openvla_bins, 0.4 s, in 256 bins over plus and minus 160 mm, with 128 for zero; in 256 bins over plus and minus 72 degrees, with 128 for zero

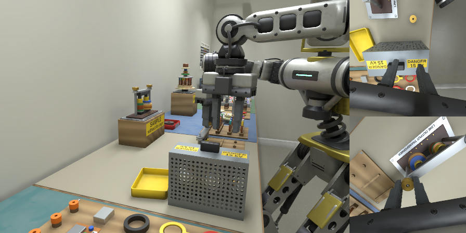R 122 21 837, -3 97 22, -68 14 -71, 24. L 120 21 538, -2 98 22, 83 14 -53, 38. Base. Camera 335, 2 -98 -22

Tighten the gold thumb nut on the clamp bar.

128 128 128 126 218 148 0 128 128 128 128 128 128 89 128 128 128
